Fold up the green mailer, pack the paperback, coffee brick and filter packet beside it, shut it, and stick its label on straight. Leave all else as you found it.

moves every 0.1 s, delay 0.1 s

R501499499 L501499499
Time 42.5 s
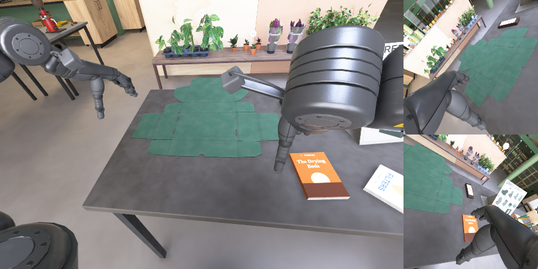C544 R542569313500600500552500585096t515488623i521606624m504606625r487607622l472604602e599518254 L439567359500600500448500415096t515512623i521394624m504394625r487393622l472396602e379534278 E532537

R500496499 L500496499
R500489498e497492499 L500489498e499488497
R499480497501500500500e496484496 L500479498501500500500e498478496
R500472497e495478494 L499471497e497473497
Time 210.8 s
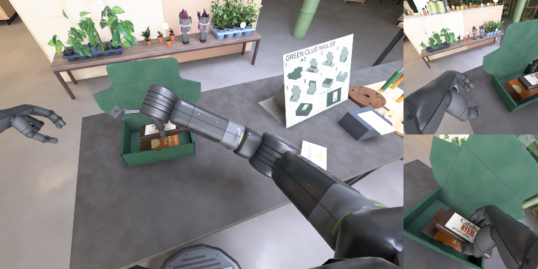C550 R472614356500600501481499598053t515511625i521580626m504579625r487577622l472576609e550592314 L399599337550586510521499402046t515484624i524423625m507423625r490459567l478461559e369558231 E490548

R488502507
hold
hold
hold
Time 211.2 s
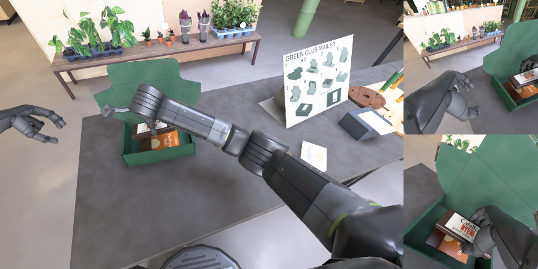C550 R464617360500600502479498598053t515511625i521580626m504579625r487577622l472576609e543590314 L399599338550586510521499402046t515484624i524423625m507423625r490459567l478461559e369558231 E490548

R500516502500500500500
R499533505i500493499m500496500r501497499
R500544503
R501541501
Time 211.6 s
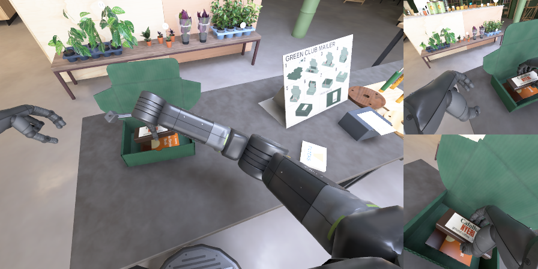C550 R464625361500600501479499598053t515511625i521580626m504579626r488577622l472576609e543592312 L399599338550586510521499402046t515484624i524423625m507423625r490459567l478461559e369558231 E490548

R502532499
R502522499
R501510499
hold
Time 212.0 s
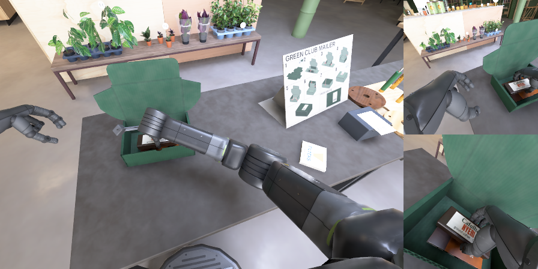C550 R464637362500600501479499598053t516511625i521580625m504579626r488577621l472576609e544597309 L399599338550586510521499402046t515484624i524423625m507423625r490459567l478461559e369558231 E490548

R500500500
hold
R501499499
R502500499500500502500
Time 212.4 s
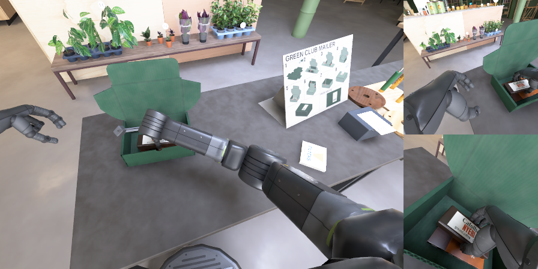C550 R464637362499600501478499598053t515511625i521580625m504579626r488577621l472576609e543598309 L399599338550586510521499402046t515484624i524423625m507423625r490459567l478461559e369558231 E490548

R502501499499500505500
R502502500499500506500
R502502500499500504500
hold
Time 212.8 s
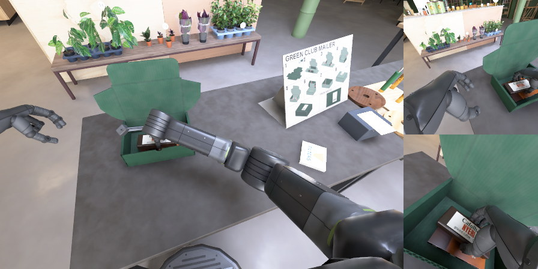C550 R463638362494600501478498598053t515511625i521580625m504579626r488577621l472576609e545599308 L399599338550586510521499402046t515484624i524423625m507423625r490459567l478461559e369558231 E490548

hold
Rt499511499i500495499m500497499r500499500
Rt500504500i500498500m500499500
Rt500499500i500501500m500501500r500501500l500501500
Rt500499500i500502500m500502500r500501500l500502500
Rt500499500i500502500m500502500r500502500l500503500
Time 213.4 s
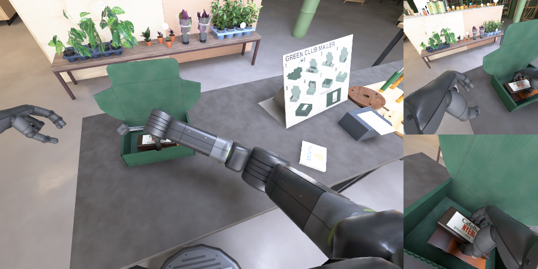C550 R463638362493600500478498598055t515509625i521580625m504579626r488577621l472576609e546599308 L399599338550586510521499402046t515484624i524423625m507423625r490459567l478461559e369558231 E490548

Rt500498500i500503500m500503500r500503500l500503500
Rt500495500i500505500m500508500r500508500l500507500
Rt500493500i500508500m500513499r500512500l501510500
Rt500496500m500513499
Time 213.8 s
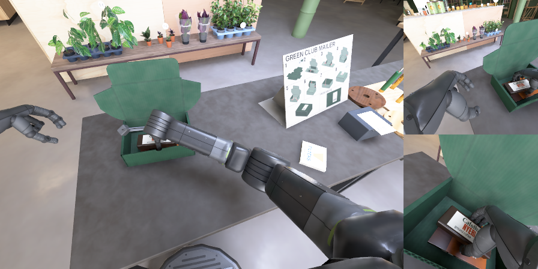C550 R464638362493600500479498598061t515507625i521584625m504582626r488581621l472581609e546599308 L399599338550586510521499402046t515484624i524423625m507423625r490459567l478461559e369558231 E490548

Rm500506499
R501495499m500499500l500504499
R501480499e501492507
R501461498e500485511
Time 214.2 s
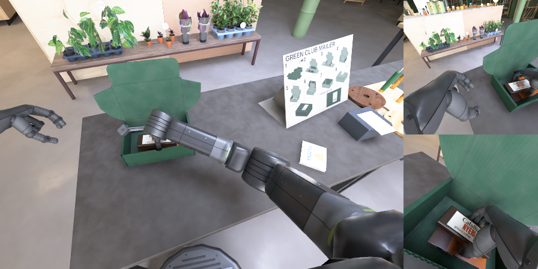C550 R464637362493600500479499598073t515503625i521590625m504592625r488591621l473590609e546599308 L399599338550586510521499402046t515484624i524423625m507423625r490459567l478461559e369558231 E490548

R502447494e500482513
R503446489
R503464490
R502484495
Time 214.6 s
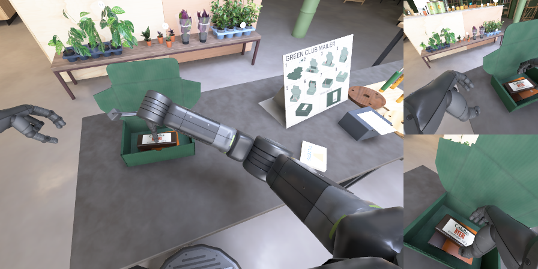C550 R464621360493600500479498598073t515503625i521590625m504591625r488591621l473591609e546594312 L399599338550586510521499402046t515484624i524423625m507423625r490459567l478461559e369558231 E490548

hold
R501499500
hold
R515498499500497500500t500495500i500506500m500505500r499506500l499506497
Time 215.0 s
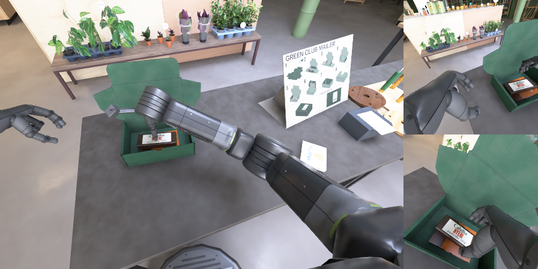C550 R464617359493600500479498598073t515503625i521590625m504591625r488591621l473591609e546592313 L399599338550586510521499402046t515484624i524423625m507423625r490459567l478461559e369558231 E490548

R538496499500492498500t500489500i500512500m500511500r500509500l499510496
R560495499500488497500t500485498i500513499m500516499r500513500l499513494
R568495498501486497500e566500499
R569496497500485497500i500506498r500507500l500507496
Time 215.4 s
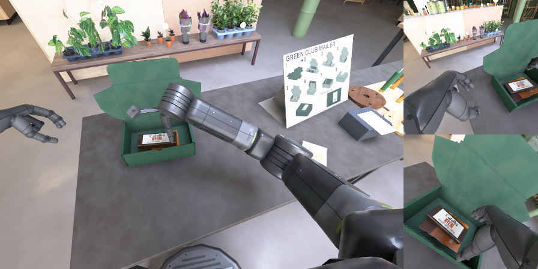C550 R476616359495600500470499595094t515492624i521601625m504601625r488600621l472598605e558594313 L399599338550586510521499402046t515484624i524423625m507423625r490459567l478461559e369558231 E490548

R568496497500486497500i500504499m500502500r500505500l500503498
R566498496500487497500r500503500
R567499495500488498500
R567501494500488499500
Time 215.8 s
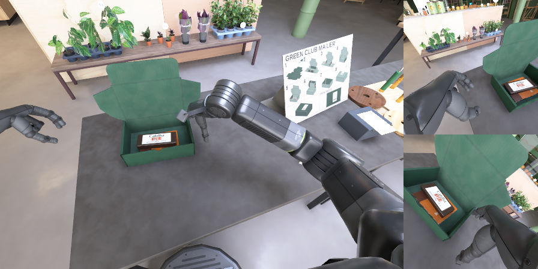C550 R502615358499600500453499588096t515487623i521608623m504608624r488608621l472604603e584593309 L399599338550586510521499402046t515484624i524423625m507423625r490459567l478461559e368558231 E490548

R568502493500489500500
R568503493500489501500
R568503493500489501500
R567502493500489501500
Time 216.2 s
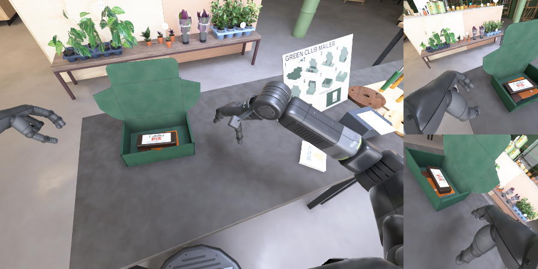C550 R531616355500600501438499578096t515487623i521607624m504608625r488608621l473603603e609588297 L398599338550586510521499402046t515484624i524423625m507423625r490459567l478461559e368558231 E490548

R567502493500489500500
R567503494500489500500
R567503494500489500500
R568503493500489501500
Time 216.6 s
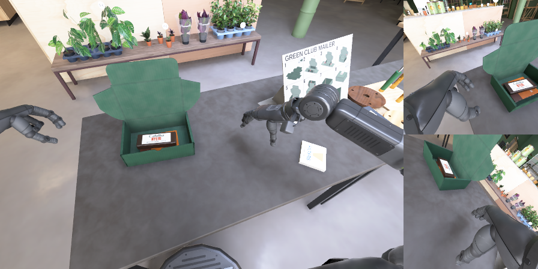C550 R557617353499600501427499568096t515487623i521607624m504608625r488608621l472604603e627576282 L398599338550586510521500402046t515484624i524423625m507423625r490459567l478461559e368558231 E490548

R567503493500489501500
R566503493500489500500
R566503494500488500500
R566503494500488500500
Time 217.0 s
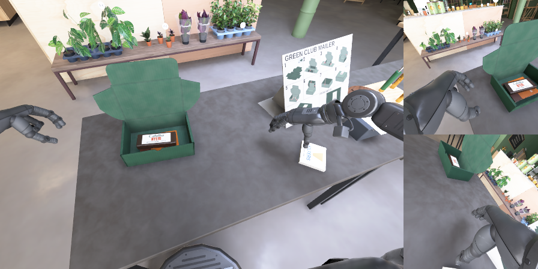C550 R583619350498600501417498556096t515487623i521607624m504608625r488608621l472604603e636562270 L398599338550586510521500402046t515484624i524423625m507423625r490459567l478461559e368558231 E490548

R566503494500488500500
R557512494500490500500
R541526495500493500500
R521531497500496500500
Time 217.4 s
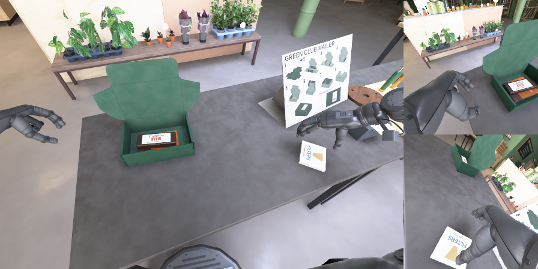C550 R607622348498600501410497544096t515487623i521607624m504608625r488608621l472604602e638555266 L398599338550586510521500402046t515484624i524423625m507423625r490459567l478461559e368558231 E490548

R508519499
R501505500
hold
hold
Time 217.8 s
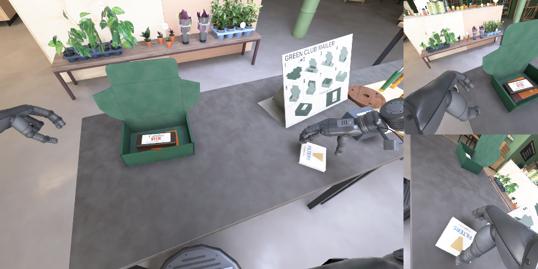C550 R611629347497600501409497542096t515487623i521607624m504608625r488608621l472604602e637560267 L398599338550586510521500402046t515484624i524423625m507423625r490459567l478461559e368558231 E490548

hold
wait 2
R499499501
hold
hold
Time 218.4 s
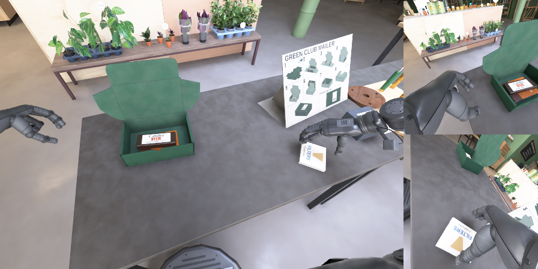C550 R611629347498600501409498542096t515487623i521607624m504608625r488608621l472604602e637560267 L398599338550586510521500402046t515484624i524423625m507423625r490459567l478461559e368558231 E490548

hold
R497516496e500500500
R495531492
R495537492
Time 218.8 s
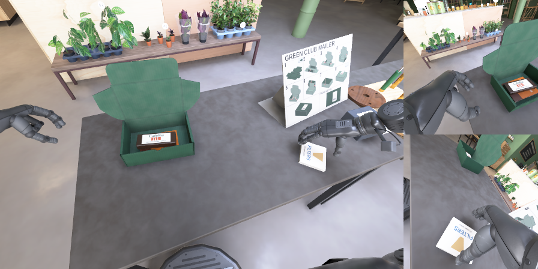C550 R610632347498600501409498542096t515487623i521607624m504608625r488608621l472604602e637559267 L398598338550586510521500402046t515484624i524423625m507423625r490459567l478461559e368557231 E490548

R498529496
R499517499
R500507500
hold
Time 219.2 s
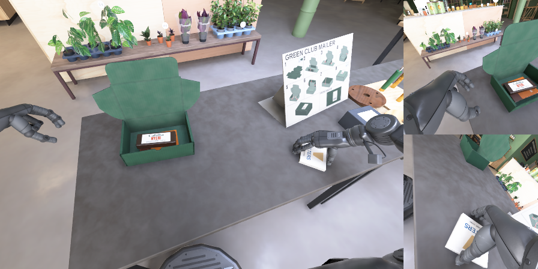C550 R609642345498600501409497542096t515487623i521607624m504608625r488608621l472604602e636564267 L398598337550586510521500402046t515484624i524423625m507423625r490459567l478461559e368557231 E490548

hold
hold
Rt500504502i500495502m500495501r500494500l500496502
hold
Rr500495500l500496502
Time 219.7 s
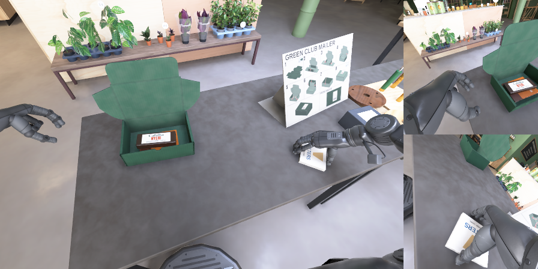C550 R609642345498600501409497542096t515488623i521605625m504605625r488605621l473601604e636564268 L398598337550586510521500402046t515484624i524423625m507423625r490459567l478461559e368557231 E490548

Rt500504501i500495500m500495500r500495500l500495502
Rt500502501i500496500r500494500l499494502
Rt500505501i500496500m500496500l499495502
Rt500506500i500496500m500495500r500494500l499494501
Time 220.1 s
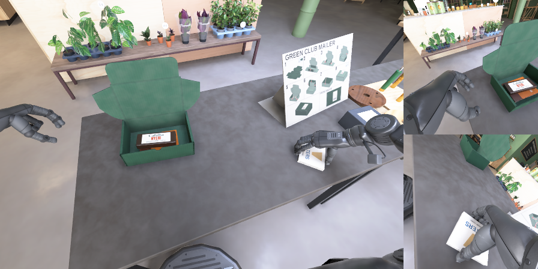C550 R609642345498600501409498542093t515491624i521598625m504600625r488598621l473590609e636564268 L398598337550586510521500402046t515484624i524423625m507423625r490459567l478461559e368557231 E490548

Rt500505500i500495500m500495500r500494500l499497500
Rt500499500i500501500m500495500r500499500
Ri500502500m500495500l499502499
Rt499501501i500499500m500501500r500499500l499504498
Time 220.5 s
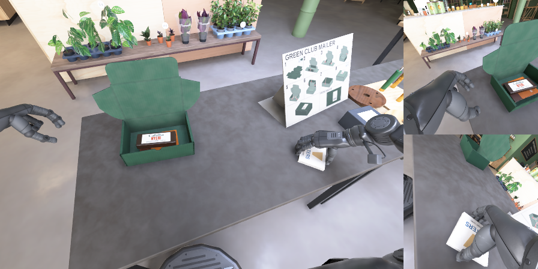C550 R609642345498600501409498542088t516492624i521596625m504595625r488594621l473583611e636564268 L398598337550586510521500402046t515484624i524423625m507423625r490459567l478461559e368557231 E490548

Rt500510502i500495501m500501500l499509497
Rt500515502i500493501m500499500
Rt500517502i500493501m500496500r500498501
R499499500t500514502r500497501
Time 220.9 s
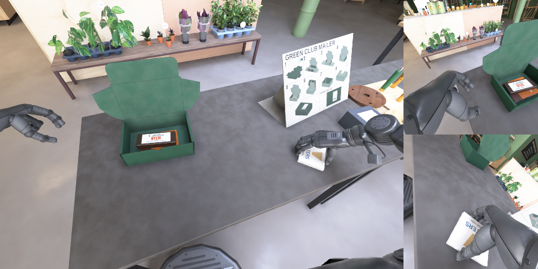C550 R609642345498600501409498542086t516494625i521596626m504596625r488595621l473587610e636564268 L398598337550586510521500402046t515484624i524423625m507423625r490459567l478461559e368558231 E490548

R499498500t499512502m500495500
R499494500
R500487500r500498500
R500473500
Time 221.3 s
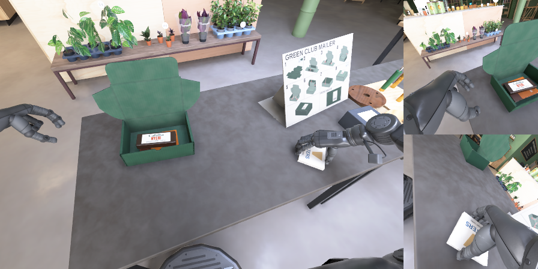C550 R609641345498600501409498542085t516495625i521595626m504595625r488595622l473588609e636564267 L398598337550586510521500402046t515484624i524423625m507423625r490459567l478461559e368557231 E490548

R498456500
R490450501500502500500
R475457502500504500500
R458471505500508500500
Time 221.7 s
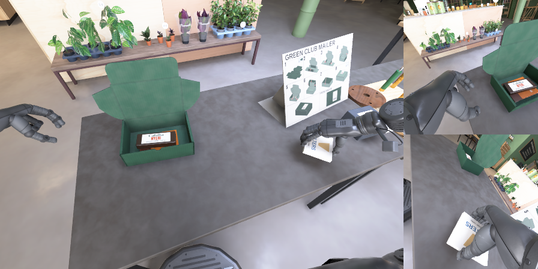C550 R607626345498600501410498543085t515495625i521595626m504595625r488595622l473588609e638555265 L398598337550586510521500402046t515484624i524423625m507423625r490459567l478461559e368557231 E490548

R445484507499511500500
R436492507499512500500
R434494508500512500500
R433494508500513500500
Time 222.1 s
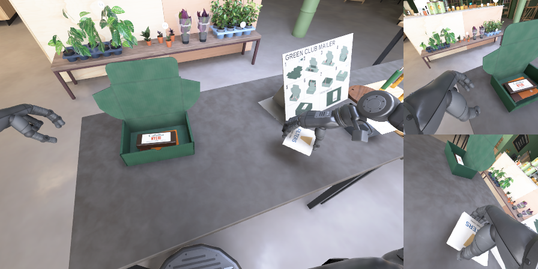C550 R589620347499600500416499554085t515495625i521595626m504595625r488595622l473588609e638556266 L398598337550586510521500402046t515484624i524423625m507423625r490459567l478461559e368557231 E490548

R434495508500513500500
R435495507500513500500
R435495507500513500500
R435495507500513500500
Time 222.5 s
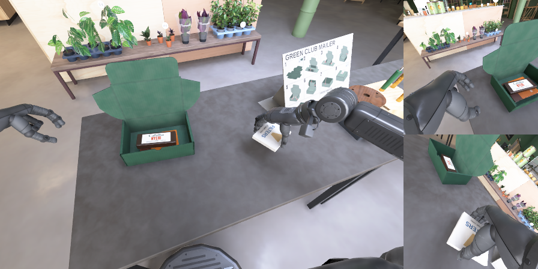C550 R564618350499600501426499567085t515495625i521595626m504595625r488595622l473589609e632570275 L398598337550586510521500402046t515484624i524423625m507423625r490459567l478461559e368557231 E490548

R436495508500513500500
R435495508500513500500
R434495507500513500500
R435495507500513500500e443521539
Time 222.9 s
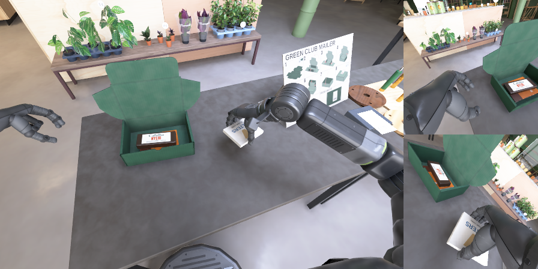C550 R535616354499600500440499580085t515495625i521595626m504595625r488595622l473589609e617585291 L398598337550586510521499402046t515484624i524423625m507423625r490459567l478461559e368557231 E490548

R435495507500513500500
R436495506500513499500
R436497504500512500500
R436496502501512500500
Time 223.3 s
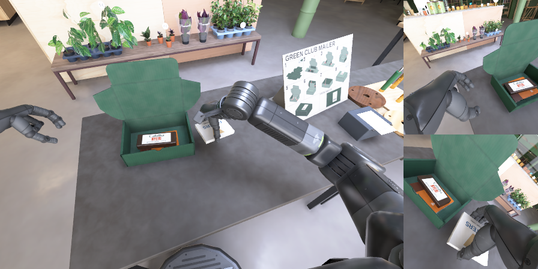C550 R512615356500600500454500589085t515495625i521595626m504595625r488595622l473589609e593592305 L398599338550586510521499402046t515484624i524423625m507423625r490459567l478461559e368558231 E490548

R436497498501512500500
R436498495502512500500
R436499494502512501500
R438502500502510501500e436492504
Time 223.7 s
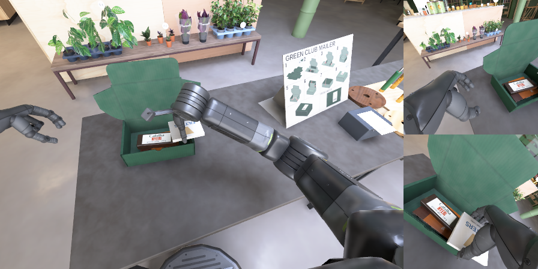C550 R484615356500600501471499596085t515495625i521595626m504595625r488595622l473589609e567594312 L399599337550586510521499402046t515484624i524423625m507423625r490459567l478461559e368558231 E490548

R442507511501506501500t500511501
R458508516501503500500
R479505511
hold
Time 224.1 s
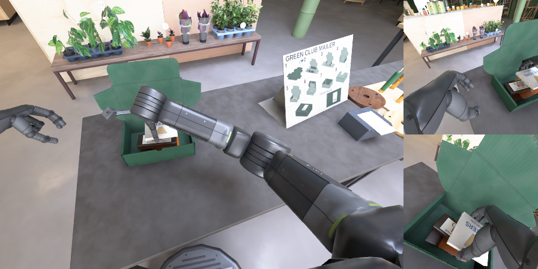C550 R464618360500600502479498598085t516495624i521595626m504595625r488595622l473589609e545591313 L399599338550586510521499402046t515484624i524423625m507423625r490459567l478461559e369558231 E490548

hold
hold
hold
hold
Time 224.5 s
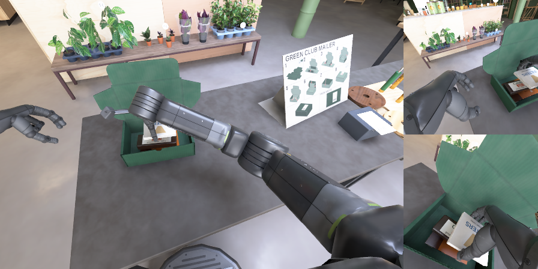C550 R463618360500600502479498598085t516495624i521595626m504595625r488595622l473589609e543591313 L399599338550586510521500402046t515484624i524423625m507423625r490459567l478461559e368558231 E490548

hold
R502499499
hold
hold
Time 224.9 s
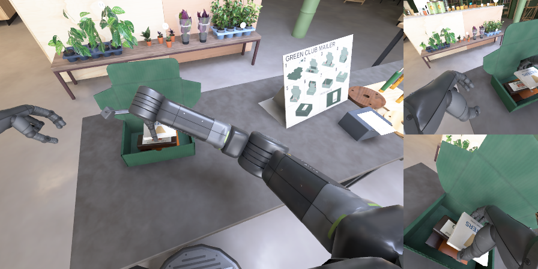C550 R464618360500600502478498598085t516495624i521595626m504595625r488595622l472590609e543591313 L399599338550586510521499402046t515484624i524423625m507423625r490459567l478461559e369558231 E490548

hold
R500509502
R500520504
R500528503
R501527501
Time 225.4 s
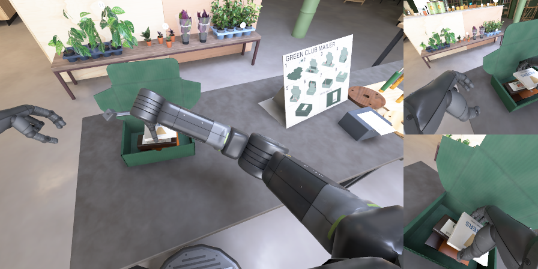C550 R464622361500600502478498598085t516495624i521595626m504595625r488595622l472590609e543592312 L399599338550586510521499402046t515484624i524423625m507423625r490459567l478461559e369558231 E490548

R501523500
R501517499
R501508499
R501503499
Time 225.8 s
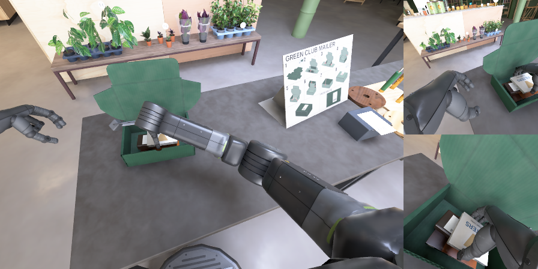C550 R464631362500600502478498598085t516495624i521595626m504595625r488595622l472590609e543596310 L399599338550586510521499402046t515484624i524423625m507423625r490459567l478461559e369558231 E490548

hold
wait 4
R501498499
hold
hold
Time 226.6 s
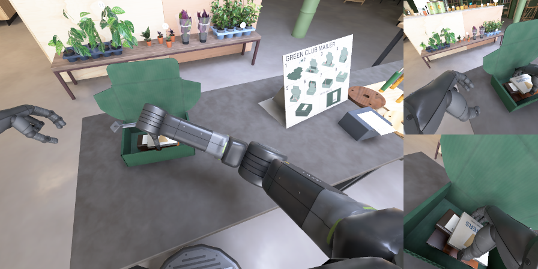C550 R463632362500600502478498598085t516495624i521595626m504595625r488595622l472590609e543596310 L399599338550586510521499402046t515484624i524423625m507423625r490459567l478461559e369558231 E490548

Rt500506501i500497500m500498500r500499500l500501500
Rt499500500i500499500m500499500r500500501l500500501
Rt500499500i500501500m500501500r500501500l500501500
Rt500499500i500502500m500502500r500502500l500501499
Rt500499500i500503500m500503500r500503500l500503499
Rt500498500i500503500m500503500r500503500l500504499
Rt500495499i500506500m500508500r500508500l500507497
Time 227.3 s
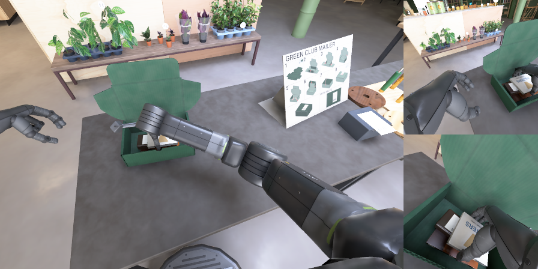C550 R463632362500600502478498598090t515492624i521597625m504597625r488597622l472592608e543596310 L399599338550586510521499402046t515484624i524423625m507423625r490459567l478461559e369558231 E490548

Rt500497500l500509496
Rt500499500i500504500r500506500l500509495
Rl499507497
R501489499l499504498
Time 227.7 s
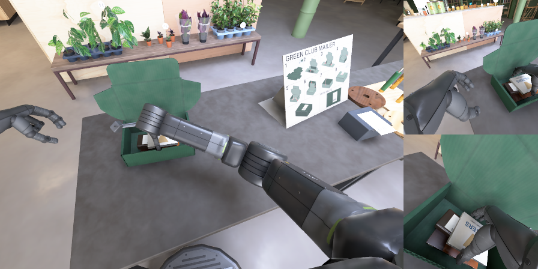C550 R463632362500600502478498598096t515488623i521603625m504604626r488604622l473598606e543596310 L399599338550586510521499402046t515484624i524423625m507423625r490459567l478461559e369558231 E490548

R501473499e500489508
R507459495
R517456488
R530460482
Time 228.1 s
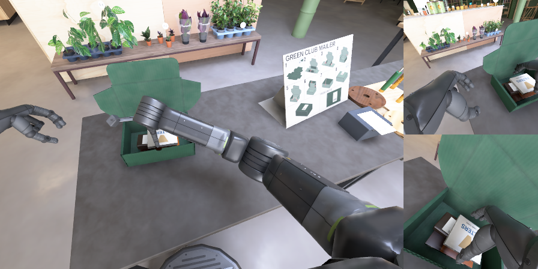C550 R464626361500600502478498598096t515489623i521603625m504605625r487606622l472603603e544593312 L399599338550586510521499402046t515484624i524423625m507423625r490459567l478461559e369558231 E490548

R543466482
R553472488499501503500e547498505
R557477497498502507500e555498502
R559480508497504512500e559501495
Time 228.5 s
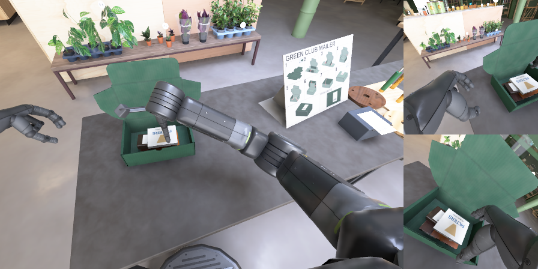C550 R476611355499600503479497598096t515489623i521603625m504605625r487606622l472603603e557592314 L399599338550586510521499402046t515484624i524423625m507423625r490459567l478461559e369558231 E490548

R560482516496505517500e559506487
R560484521496507520500e559507481
R559484522496507521500
R560484523496507521500
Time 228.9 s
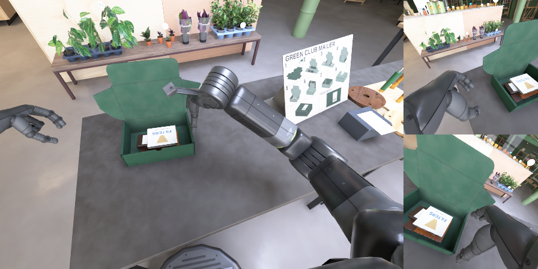C550 R500603360478598499486498599096t515489623i521603625m504605625r488606622l472603603e579594310 L399599338550586510521499402046t515484624i524423625m507423625r490459567l478461559e368558231 E490548

R559484522496507521500
R547487518497506517500
R526493509
R508498502500501503500
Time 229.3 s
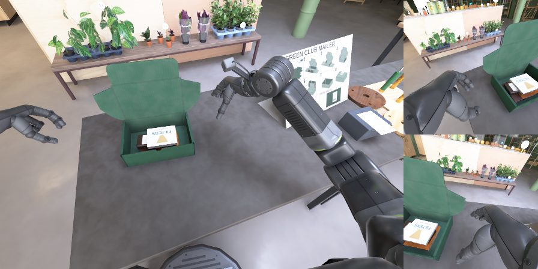C550 R518597368455589498494500600096t515489623i521603625m504605625r488606622l472603603e597595301 L399599338550586510521499402046t515484624i524423625m507423625r490459567l478461559e368558231 E490548

hold
R500499500
hold
Ri501502499r500498500
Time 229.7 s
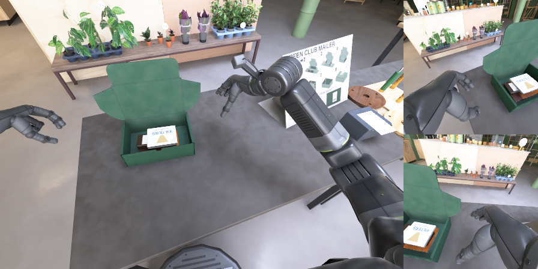C550 R522597369450587498496500600096t515489623i521603625m504605625r488606622l472603603e599595300 L399599338550586510521499402046t515484624i524423625m507423625r490459567l478461559e368558231 E490548

Rm501501500r500479500l501492504
Rt500499500i502503499m502501500r501446484l504465505
Ri502505499r502439458l507440486
Rm502501500r502459449l506446460
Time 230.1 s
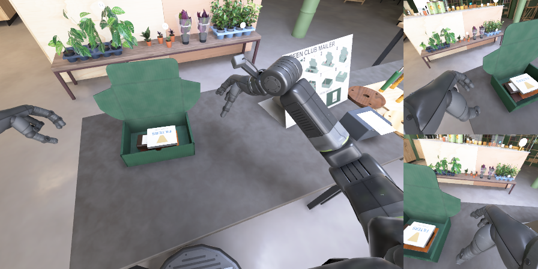C550 R522597369450587498496500600096t515488623i522602626m505605625r488567616l474581610e598595300 L398599338550586510521499402046t515484624i524423625m507423625r490459567l478461559e368558231 E490548

Rr501485463l503471453
Rl500495470
Rr501500497l501501491
Rr501500498l501500498
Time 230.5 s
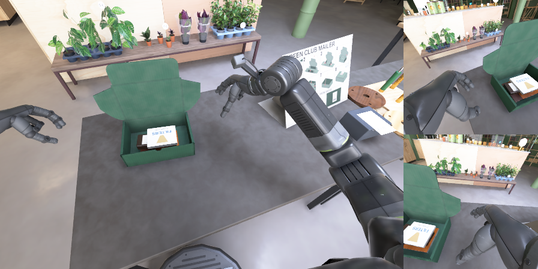C550 R522597369450587498496500600096t515488623i523606624m506606625r489539570l478539562e598595300 L398599338550586510521499402046t515484624i524423625m507423625r490459567l478461559e368558231 E490548

R500499501t500509501i500492501m500496500r500501496l501500497 L505498505500497500500
R498499507500501501500t500514501i500486501m500490500l500500497 L516495519500489500500t500495500i500502500m500502500r500500499
R495500518500503504500t500515501i500485501m500488500 L523493536502482497500t500499500i500501500m500501500
R489501533501507510500t500512500i501488500m500489500r500500499 L519494550505479492500t500497500i500501500m500502500
